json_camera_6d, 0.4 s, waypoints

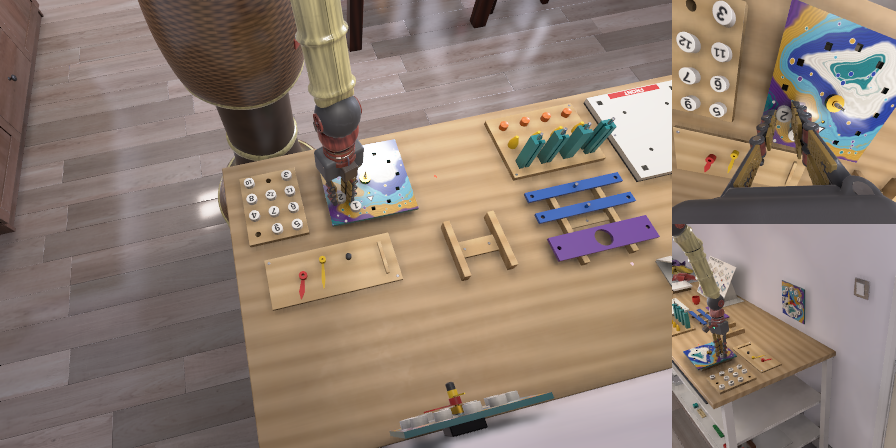R 11 -69 967, 3 45 89, 85 -48 21, 24. Base. Camera 884, -3 -45 -89
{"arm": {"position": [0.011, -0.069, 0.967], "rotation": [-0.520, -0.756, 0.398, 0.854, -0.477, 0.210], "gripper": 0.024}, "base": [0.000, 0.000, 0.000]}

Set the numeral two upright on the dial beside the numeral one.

{"arm": {"position": [0.012, -0.069, 0.967], "rotation": [-0.527, -0.751, 0.398, 0.849, -0.483, 0.213], "gripper": 0.039}, "base": [0.000, 0.000, 0.000]}
